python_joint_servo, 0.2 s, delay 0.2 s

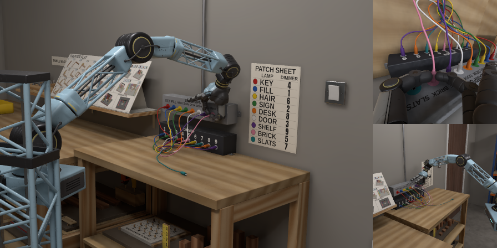R joints 27 48 -7 58 38 74 -106, 882 -325 172, 32 41 -85, 37 78 51, 4, tips 0 -17 157, 30 120 161, 0 10 160, -30 127 155. Torso joints 410. Base. Camera -1297 -1089 573, 91 37 -19, 38 -93 1
arm.servo_j([0.480, 0.840, -0.124, 1.011, 0.670, 1.297, -1.845])
arm.gripper.move(0.004)
arm.move_thumb(0.000, -0.017, 0.157)
arm.move_index(0.030, 0.120, 0.161)
arm.move_middle(0.000, 0.010, 0.160)
arm.move_ring(-0.030, 0.127, 0.155)
torso.move(0.410)
base.move(0.000, 0.000, 0.000)

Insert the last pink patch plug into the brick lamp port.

arm.servo_j([0.480, 0.846, -0.124, 1.000, 0.669, 1.300, -1.842])
arm.gripper.move(0.003)
arm.move_thumb(0.000, -0.018, 0.157)
arm.move_index(0.030, 0.121, 0.161)
arm.move_middle(0.000, 0.010, 0.161)
